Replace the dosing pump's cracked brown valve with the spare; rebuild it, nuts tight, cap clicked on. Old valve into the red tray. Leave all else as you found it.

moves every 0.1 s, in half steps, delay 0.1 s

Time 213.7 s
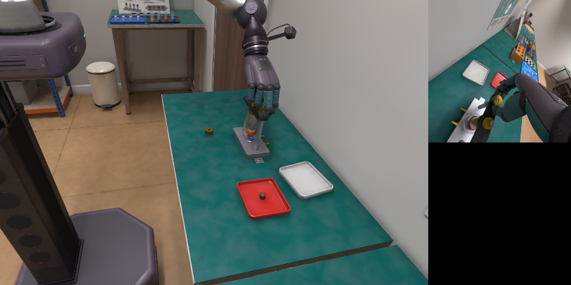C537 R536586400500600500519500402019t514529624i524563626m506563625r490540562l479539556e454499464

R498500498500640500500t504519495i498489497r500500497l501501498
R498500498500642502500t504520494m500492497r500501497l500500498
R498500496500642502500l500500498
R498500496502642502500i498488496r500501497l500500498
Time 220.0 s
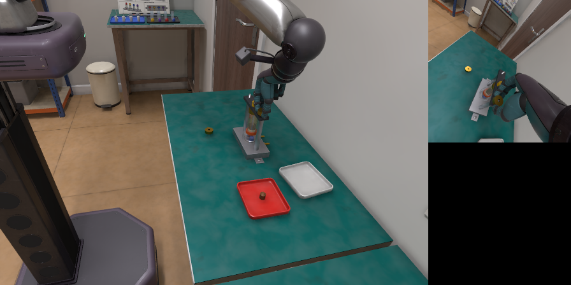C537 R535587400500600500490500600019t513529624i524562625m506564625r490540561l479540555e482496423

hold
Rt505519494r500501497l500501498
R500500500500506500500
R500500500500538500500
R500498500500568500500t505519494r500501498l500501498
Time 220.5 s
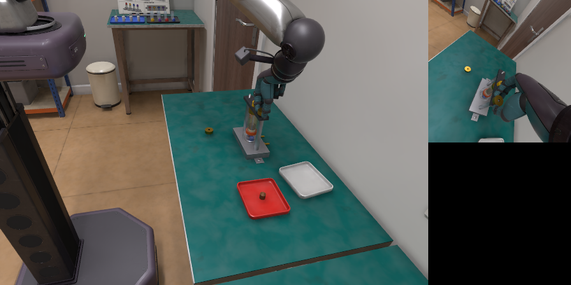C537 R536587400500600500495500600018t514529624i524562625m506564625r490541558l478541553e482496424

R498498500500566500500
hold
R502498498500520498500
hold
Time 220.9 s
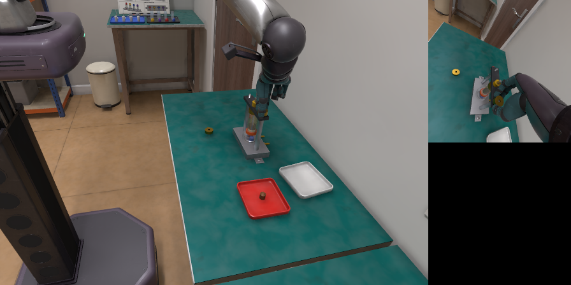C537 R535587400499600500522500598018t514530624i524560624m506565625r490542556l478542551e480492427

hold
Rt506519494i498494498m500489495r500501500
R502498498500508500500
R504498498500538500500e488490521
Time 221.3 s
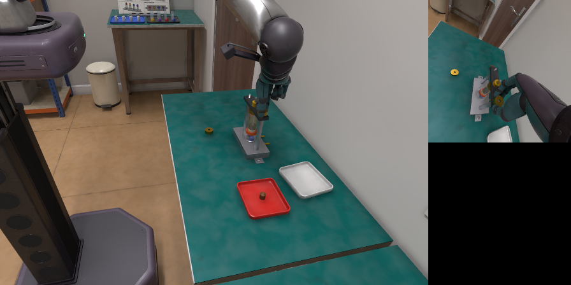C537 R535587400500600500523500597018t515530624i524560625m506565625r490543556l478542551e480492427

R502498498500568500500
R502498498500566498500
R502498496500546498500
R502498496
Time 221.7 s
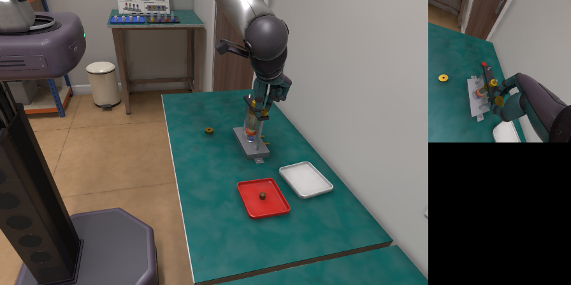C537 R535587400500600500549500587018t516530624i524561625m506565625r490543556l478542551e478489430

hold
hold
hold
R502498498500538500500
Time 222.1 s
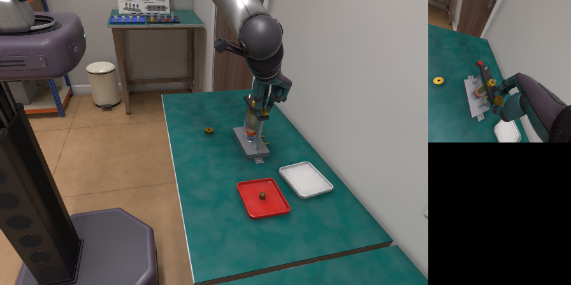C537 R535587400500600500554500584018t516530624i524562625m506564625r490543556l478542551e477488432

R502498496500568500500
R500498496500568500500
R498498498500546498500t504519494i498491498m500491497
R500498496
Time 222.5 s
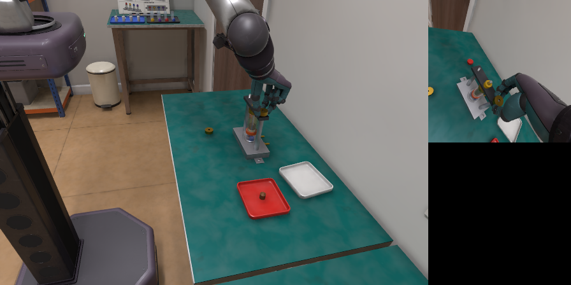C537 R535587401500600500576500565017t517530624i523561625m506564625r490543556l478542551e473485436

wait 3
Rt502514496i499495498m499492497
Rt501505499i500498499m500497499
Rt500499500i500501500m500501500
Rt500497500i500503500m500503500
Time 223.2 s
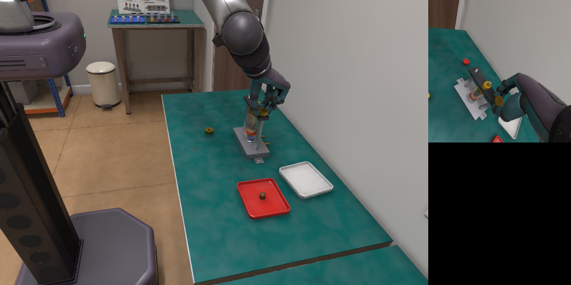C537 R535587401500600500578500562020t516529624i524561625m506565625r490543556l478542551e473484437

Rt500495500i499505500m500505500
Rt500493500i499510500m500507500r500500503l501498502
Rt499496500i500510500m500504500r500499504l500499503
Ri500506500m500501500r500497505l501498506
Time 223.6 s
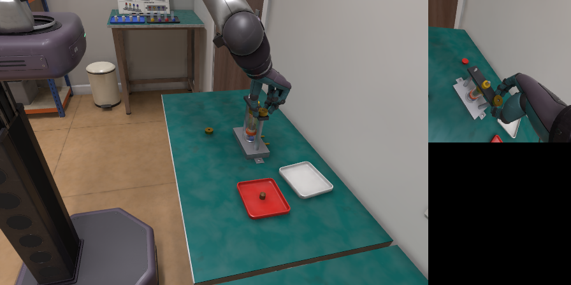C537 R536587400500600500579500562034t516522624i523571625m506572625r490542559l478540553e473484436

R498494498i500501500r500498505l500500504
R498476498i500498500r500499505l500500502
R496450500500502500500t500499500i500499500m500501500l500500502e483476510
R487426507500506500500
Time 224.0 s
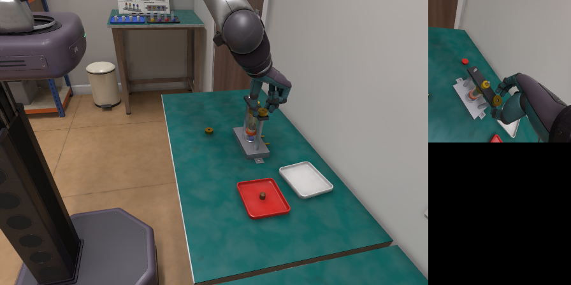C537 R536584400500600500579500562035t515522624i523572625m506571625r490540565l478540557e472482437

R472418521500512500500r500500501
R446442538500518500500l500500501
R421482556500522500500r500500501
R406526566500526502500e431480568
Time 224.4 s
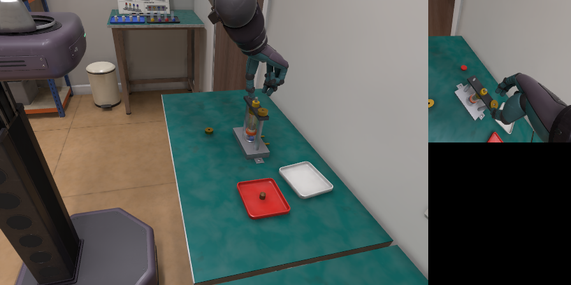C537 R529574405501600500583499555036t515521624i523572625m506572625r490540566l478540559e463473443

R403558568500526502500e439504571
R406582566500526500500l501499501e449526572
R412594561500526500500e457544571
R417606555500526500500e463562572
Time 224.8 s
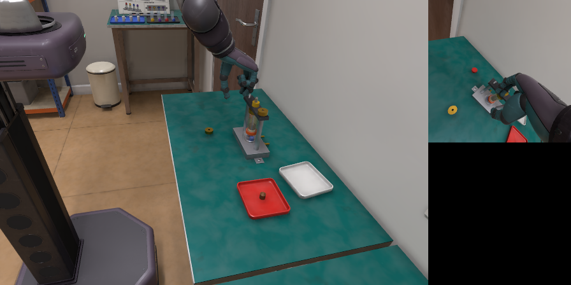C537 R515585416500600500590499543036t515521624i523572625m506572625r490540566l479539560e454475454

R423610550500526500500e467578570
R432616541500526500500e471592567
R445616534500524500500e476598559
R460606520500520500500e486592544
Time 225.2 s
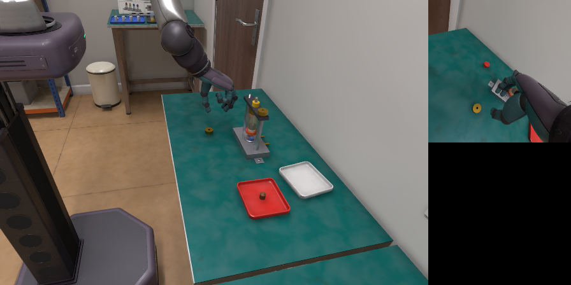C537 R504603423500600500595500530036t515521624i523572625m506572625r490540566l479539560e449488465

R477588510500514500500e495580529
R488558503e498558516
Re499532508
hold
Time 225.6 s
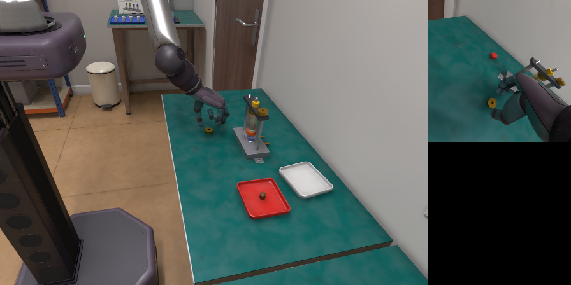C537 R501614425500600500597500524036t515521624i523572625m506572625r490540566l479539560e448499468

hold
hold
R498510498
R498520498
R498528498
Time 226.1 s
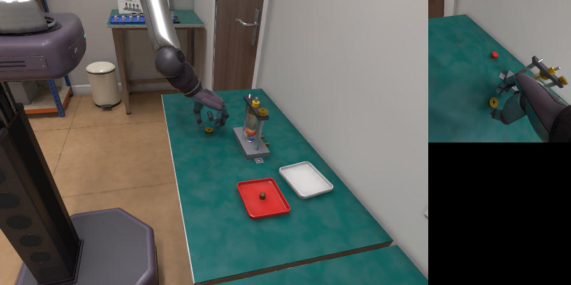C537 R501615425500600500597500524036t515521624i523572625m506572625r490540566l479539560e448500469

R498528498t500505500i500496500m500495500
R500522498
Ri500496500m500495500
Rt500504500i500496500m500495500
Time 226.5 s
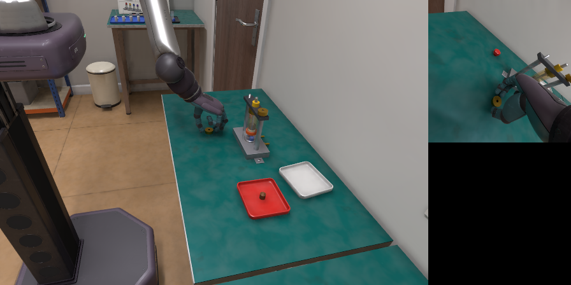C537 R501619425500600500597500524028t515525624i523568625m506568625r490540566l479539560e449504469

R498502498i500496500m500495500
Rt500504500i500495500m500495500
Rt500499500i500495500m500500499
Rt500501500i500499500m500499500
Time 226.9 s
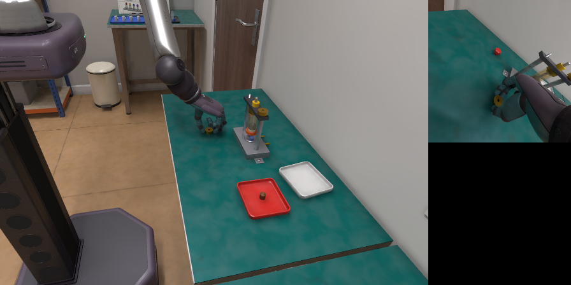C537 R501620425500600500597500524022t515527624i523565625m506564626r490540566l479539560e449504469

Rt500508498i500498499m500496499r500500499l500500499
R500494498t501514496i499496498m500493498r500500497l500500497
R500488498l501500497
R500478498t501512497i499495498r500500497
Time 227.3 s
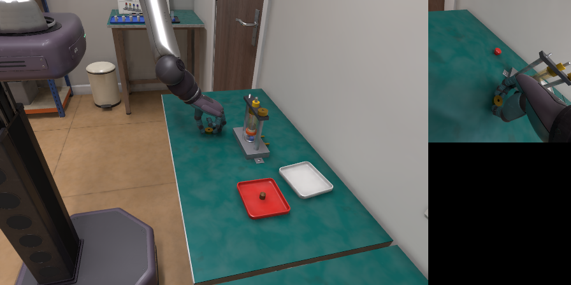C537 R501620425500600500597500524020t515529624i524564625m507564625r490540564l479539558e449504469

R498474498m499493497r500500497l501501497
R498478496i499494499
Rr500500497l500500498
R500492498r500500497l500500498
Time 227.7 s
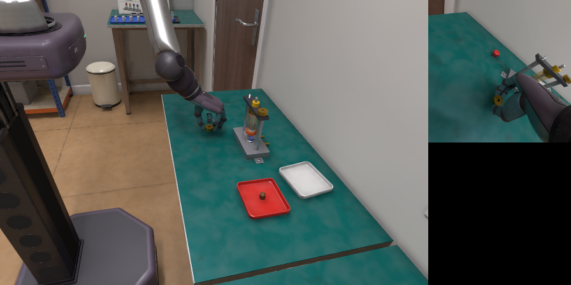C537 R501617425500600500597500524019t515529624i523563625m506563625r491540561l480540555e449501468

hold
Rr499501498l500501498
hold
R500496498500494500500e498508502
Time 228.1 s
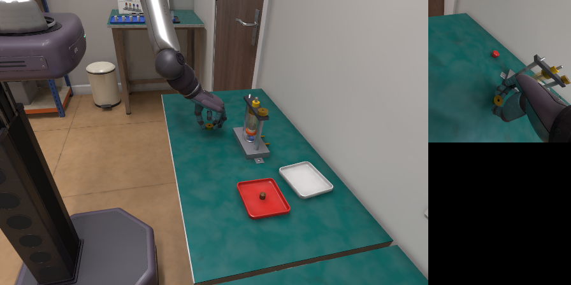C537 R501616425500600500597500524019t515529624i523563625m506563625r490541558l479540552e449500468

R502484498500456500500m500494498r500501499l500501499e517512492
R502470498500414500500e538520478
R506458497500380500500e555528464
R506454497500364500500t500513497i499494498m500493498r500501499e558532460
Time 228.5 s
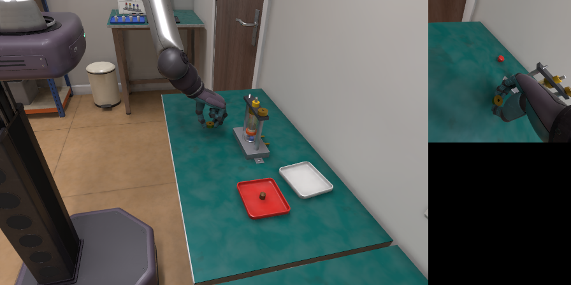C537 R502613425501600499583500555019t515529624i523563625m506563625r490541557l478541551e453503466

R506452495500356502500t501515496i499493498m500492497e556542458
R508450495500354502500t501517495i499492497m500491496r500501499e552542458
R511452493500354502500r500501499e543544465
R513452493500354502500
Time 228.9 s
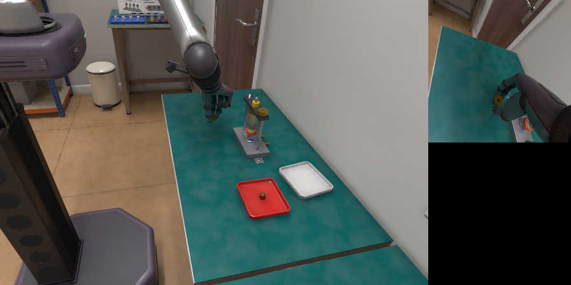C537 R504605426501600499521500598019t515529624i523563625m506563625r490542556l478541551e460509461

R516454494500354504500m500492497e536508464
R520454496500354504500e538474458
R524452496500354502500e534454458
R526452495500354502500e527454465
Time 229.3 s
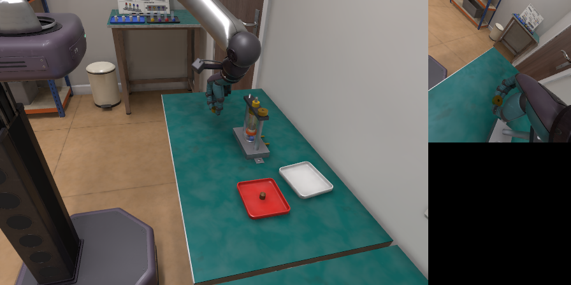C537 R507599425500600500446501584019t515529624i523563625m506563625r490543556l478541551e466508455

R528454495500352500500e510472485
R530454495500352500500
R532456497500352500500
R532458499500354500500
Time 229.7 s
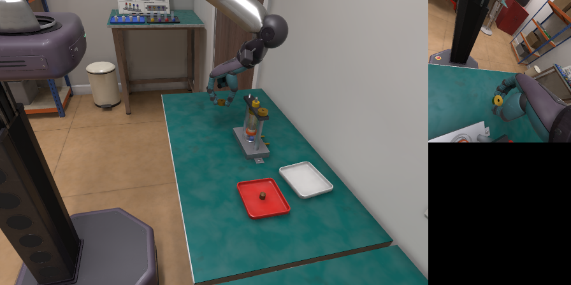C537 R511592425501600500402501521019t515529624i523563625m506563625r490543556l478541551e466504455

R532460499498354500500
R532460501498354500500e438510561
R534460500498352500500e426506566
R536462500498352502500e414502567
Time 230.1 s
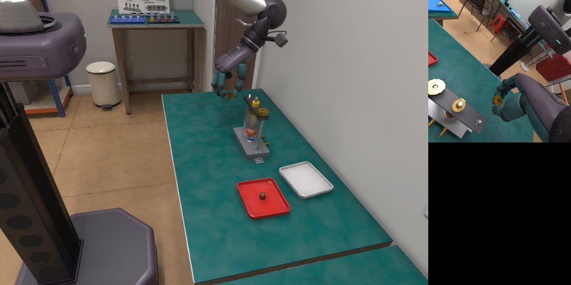C537 R516586425501600501416501446019t515529624i523563625m506563625r490543556l478541551e457505463

R536462498498352500500e408486564
R538464498498352500500
R538466498498352498500
R540470500496352498500
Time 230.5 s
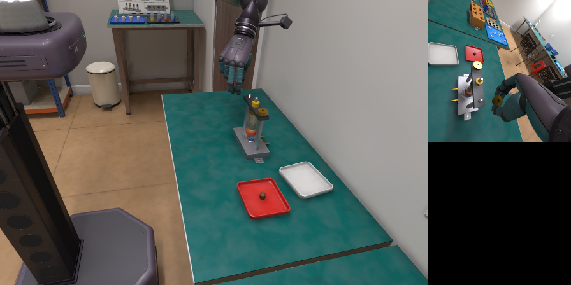C537 R522581424500600502479502402019t515529624i523563625m506563625r490543556l478541551e444501472

R540480500496352498500e432444521
R540490500498354498500e460428500
R532506497498372498500e490416479
R520518496498394496500
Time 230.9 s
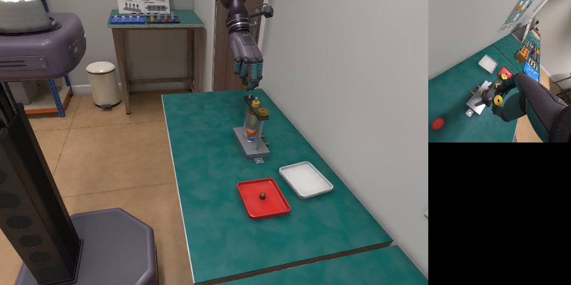C537 R529580425498600501553502416019t515529624i523563625m506563625r490543556l478541551e436491473

R510518497498430496500
hold
R500502500
hold
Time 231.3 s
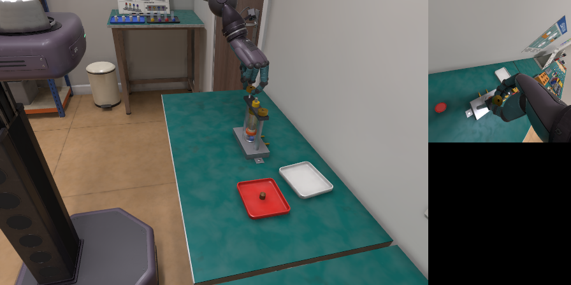C537 R530582424499600500576501435019t515529624i523563625m506563625r490543556l478541551e439482468

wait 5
R498498496
hold
hold
R498502496
R498504496
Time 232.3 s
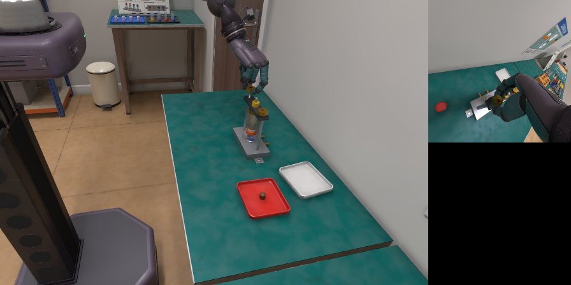C537 R530582424500600500576500436019t515529624i523563625m506563625r490543556l478541551e439481468

R498508496
R498512496
R500512496
R500510498
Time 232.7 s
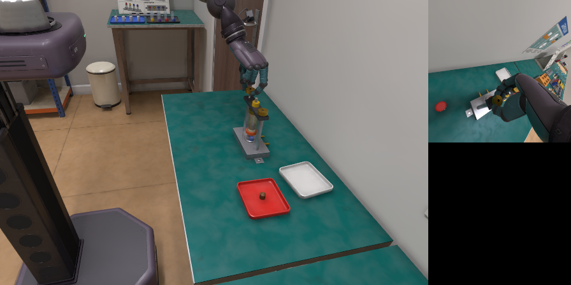C537 R530584424500600500576500436019t515529624i523563625m506563625r490543556l478541551e440482468

R500506498
hold
hold
hold
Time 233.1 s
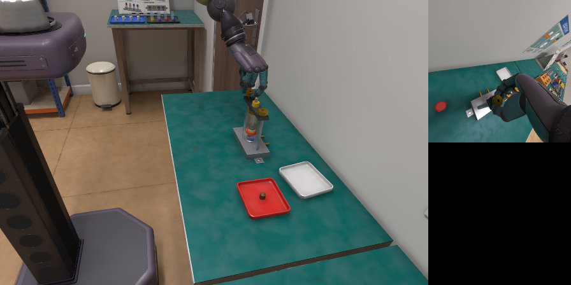C537 R530585424500600500576500436019t515529624i523563625m506563625r490543556l478541551e440483468

R498502498
R498504496500508500500
R498504496500544500500
R500502498500588500500
R498500498500622500500
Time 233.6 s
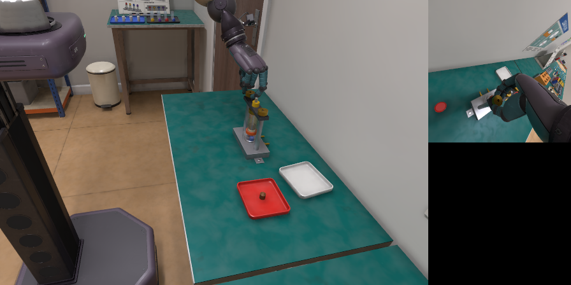C537 R530586424500600500573501431019t515529624i524563625m506563625r490543556l478541551e439486470

R498500498500640500500
R498500498498646500500
R498500498498650500500
R496500498498650500500
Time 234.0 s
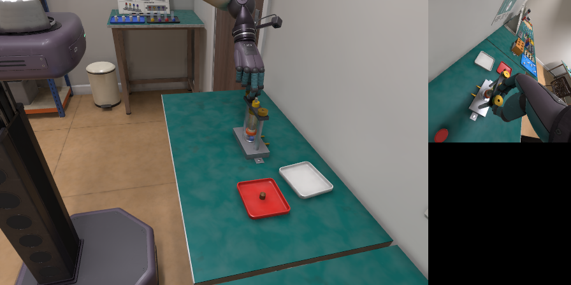C537 R530586424500600501503501400019t514529624i524563625m506563625r490543556l478541551e446509471

R496500498500650502500
R496500498500650502500
R498500498502648502500
R498500498502648502500
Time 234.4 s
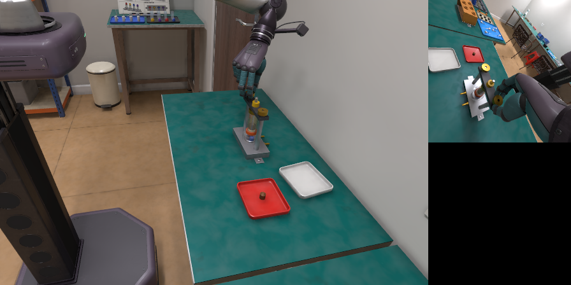C537 R530586424501600499430501429019t515529624i524563625m506563625r490543556l478541551e464512457

R498500498504648502500e587478388
R498498498504650502500e571456394
R498498498504650502500e553442408
R498498498504650502500
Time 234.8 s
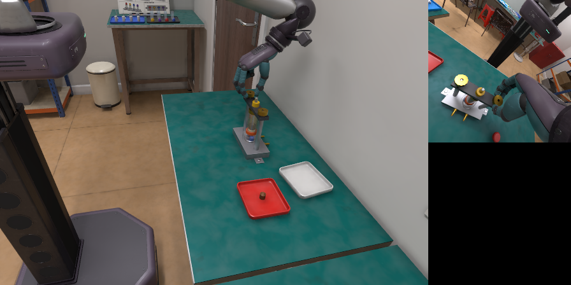C537 R530586424501600499401501490019t515529624i524563625m506563625r490543556l478541551e474509445

R498498498504650502500
R498498498502650500500
R498498498502650500500
R500498500502650500500
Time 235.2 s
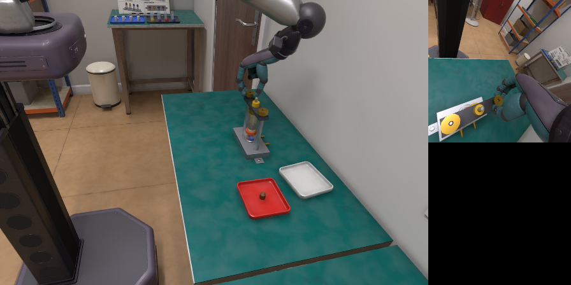C537 R530586424500600499424501565019t514529624i524563625m506563625r490543556l478541551e477500437

R500498498502650500500t503517495i499493498
R500498498502650500500
R500498498502650498500
R498498498500648498500e437440555
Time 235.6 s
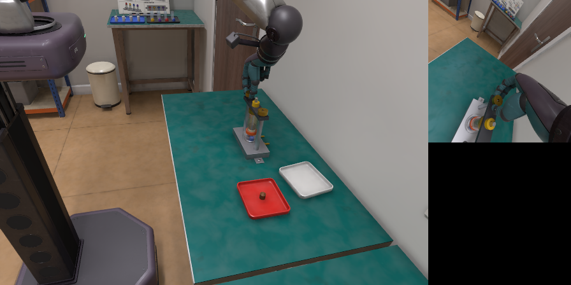C537 R530586424500600500504500600019t516529624i524563625m506563625r490543556l478541551e471486440

R498498498500648498500
R498498498500648500500
R498498498500648500500e413460571
R498498498500648500500
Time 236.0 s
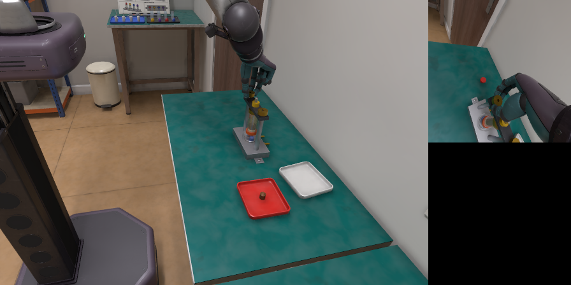C537 R530586424500600500575500566019t516529624i524563625m506562625r490543556l478541551e460478450

R498498498500640498500t500513496i499495499m500494498
R498498498500604498500t500504499i500498499m500498499
Rt500499500i500501500m500501500
Rt501497500i500503500m500503500
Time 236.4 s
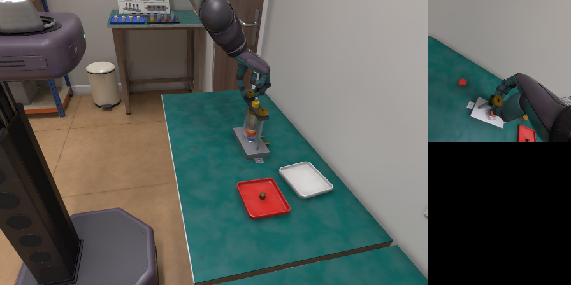C537 R530586424499600501600500507020t515528624i524563625m506563625r490543556l478541551e451474455

R498498498498508498500t501495500i500505500m500504500
Rt500495500i500506500m500506500r500500503l500500503
Rt499497500r500499504l500499503
Rt499499500r500498507l501498506
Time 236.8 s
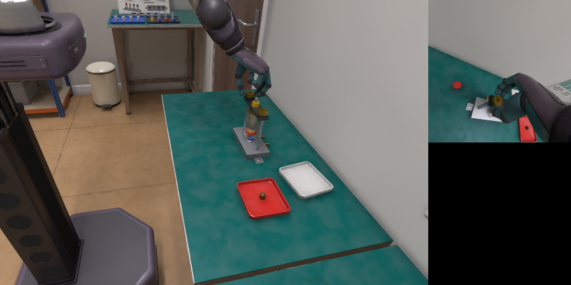C537 R530586424500600500600500496031t516523624i524569625m506569625r490543558l478541553e449473456

R500496498r500499504l500498504e500502502
R500488498t500501500r499501503l500500503e498492496
R500480498500492500500r500500502l500500502e497486492
R498480498500454500500r500500502e515500486
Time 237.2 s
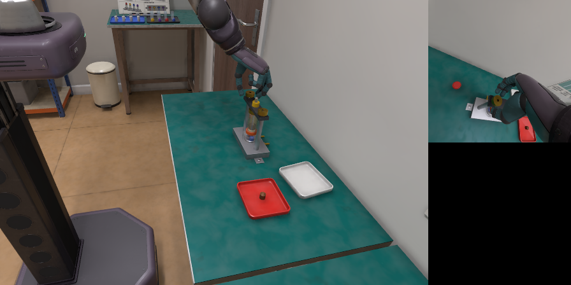C537 R530585424500600500600500496033t515523624i524570625m506571625r490542563l478539558e449472456

R498488496500408502500e542518478
R500494496500372500500r500499501l500500501e570532459
R500496496500354500500r500499501
R498496496502348500500r500499501
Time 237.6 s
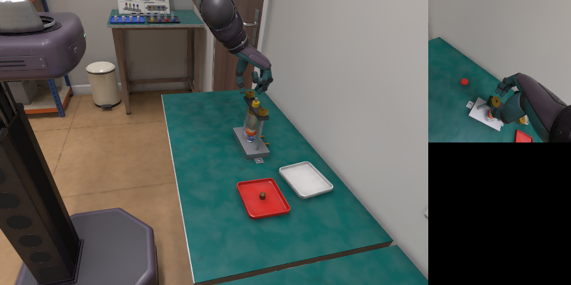C537 R530583424500600499591501541032t515523624i524571625m506571625r490541565l478539559e457475451

R495498494502346500500e589550428
R495498494502344502500l501500500
R495500494502344502500
R495500494502344502500
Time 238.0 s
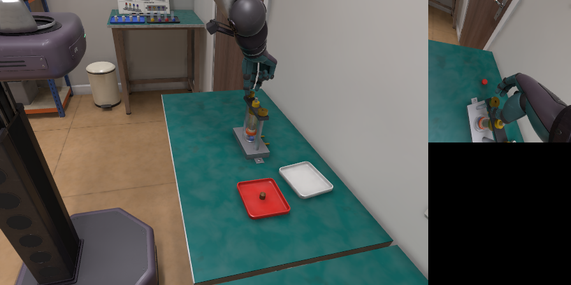C537 R530583425501600499541501591032t515523624i524571625m506571625r490540566l478539559e466480443

R495500494502344502500
R495498494500344502500
R498498496500344502500
R498498496500346502500
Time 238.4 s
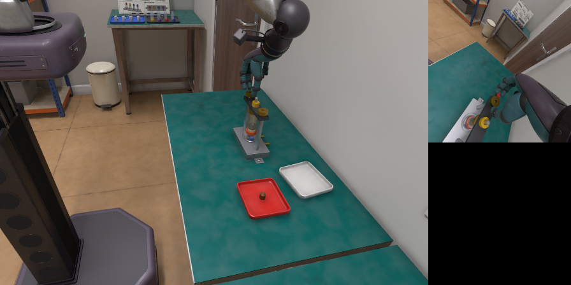C537 R530583424501600500450501586032t515523624i524571625m506571625r490540566l479539559e476493435

R498500498500346502500
R498500498498346502500
R498500498498346500500
R498498500498346500500
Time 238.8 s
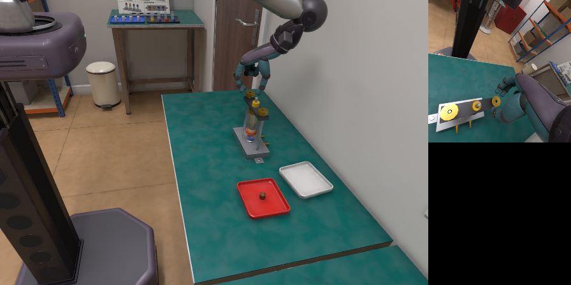C537 R530583424501600500402501521032t515523624i524571625m506571625r490540566l479539559e476502439

R500498500498346500500
R500498500498346500500
R498498500498346500500e401502615
R498496500496344500500e384502619
